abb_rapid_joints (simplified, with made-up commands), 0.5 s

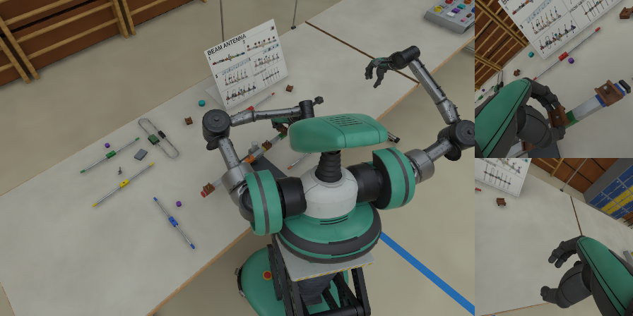R joints 120 78 -81 97 84 -77 19, 576 -406 241, 0 0 -100, 100 1 0, 41, tips 15 19 124, 23 75 125, 6 74 125, -10 40 66, -22 39 59. L joints 117 19 -94 111 68 -105 119, 487 1 130, -1 0 -100, -86 -51 1, 27, tips 14 -24 124, 24 -66 125, 6 -66 125, -10 -42 56, -22 -42 51. Torso joints 131. Base. Camera -353 353 1157, 58 -11 -81, -20 -98 -2
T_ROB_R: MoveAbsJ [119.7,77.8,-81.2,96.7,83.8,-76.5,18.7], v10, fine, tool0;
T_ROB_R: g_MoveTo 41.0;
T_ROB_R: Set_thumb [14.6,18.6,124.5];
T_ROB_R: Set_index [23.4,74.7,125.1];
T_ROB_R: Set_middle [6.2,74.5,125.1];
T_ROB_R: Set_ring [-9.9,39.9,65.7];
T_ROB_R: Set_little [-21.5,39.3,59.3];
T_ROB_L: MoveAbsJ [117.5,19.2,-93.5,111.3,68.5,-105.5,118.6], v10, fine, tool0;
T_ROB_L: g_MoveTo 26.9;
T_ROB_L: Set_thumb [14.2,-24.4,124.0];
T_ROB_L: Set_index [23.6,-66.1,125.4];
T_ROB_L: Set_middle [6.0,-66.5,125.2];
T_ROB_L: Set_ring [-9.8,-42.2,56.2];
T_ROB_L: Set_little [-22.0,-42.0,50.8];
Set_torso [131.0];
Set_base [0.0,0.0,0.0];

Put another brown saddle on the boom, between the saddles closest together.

T_ROB_R: MoveAbsJ [119.6,77.8,-81.4,96.7,83.8,-76.3,18.7], v10, fine, tool0;
T_ROB_R: g_MoveTo 40.9;
T_ROB_R: Set_thumb [14.6,18.7,124.5];
T_ROB_R: Set_middle [6.1,73.8,125.0];
T_ROB_R: Set_ring [-10.0,39.8,65.7];
T_ROB_R: Set_little [-20.8,39.5,58.8];
T_ROB_L: MoveAbsJ [118.8,18.8,-98.2,111.5,68.7,-101.6,120.8], v40, fine, tool0;
T_ROB_L: g_MoveTo 12.1;
T_ROB_L: Set_thumb [15.2,-29.3,123.0];
T_ROB_L: Set_index [23.6,-64.1,124.3];
T_ROB_L: Set_middle [6.0,-64.5,124.2];
T_ROB_L: Set_ring [-9.8,-43.2,56.2];
T_ROB_L: Set_little [-21.6,-42.1,50.7];
Set_torso [131.9];
Set_base [0.0,-0.1,0.0];
